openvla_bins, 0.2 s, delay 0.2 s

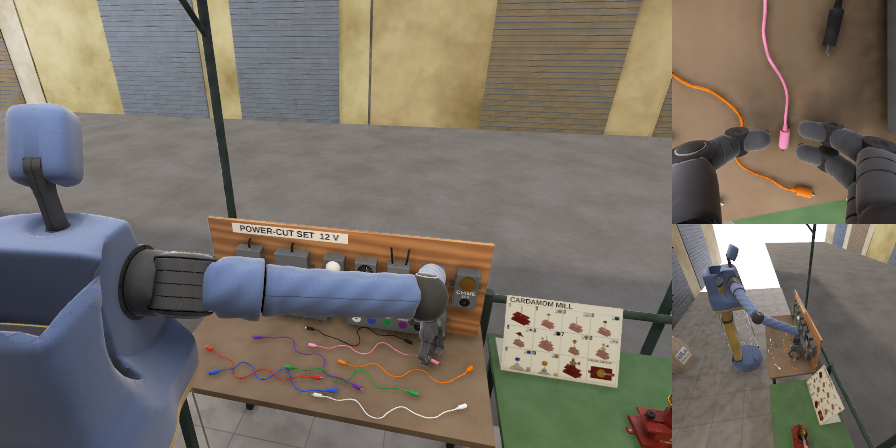R 368 511 1564, 13 92 37, 59 -37 71, 30, tips 0 -27 158, 15 25 160, -15 25 160. Base. Camera 1197, -1 -89 -46

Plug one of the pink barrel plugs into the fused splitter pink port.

129 131 130 129 129 130 38 128 129 128 128 127 128 128 127 128 128 128 128
